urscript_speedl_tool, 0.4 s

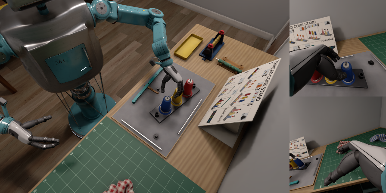R -361 651 269, 75 50 42, 49 0 -87, 96, tips 15 -12 123, 21 106 124, 4 106 125. L 130 716 490, -20 87 -44, -91 0 42, 51, tips 15 -14 124, 21 -80 125, 4 -81 126. Base. Camera 860, 1 84 55, 100 -1 0

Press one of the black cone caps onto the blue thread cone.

speedl(in_tool([0.000, 0.000, 0.000, 0.00, 0.00, 0.00]), a=5) # right
rq_move(0) # right
set_thumb([0.000, 0.000, 0.000]) # right
set_index([0.000, 0.000, 0.000]) # right
set_middle([0.000, 0.000, 0.000]) # right
speedl(in_tool([-0.001, 0.001, -0.021, 0.00, 0.00, 0.00]), a=5) # left
rq_move(117) # left
set_thumb([0.000, 0.000, 0.000]) # left
set_index([0.000, 0.000, 0.000]) # left
set_middle([0.000, 0.003, -0.002]) # left
set_base([0.000, 0.000, 0.000])
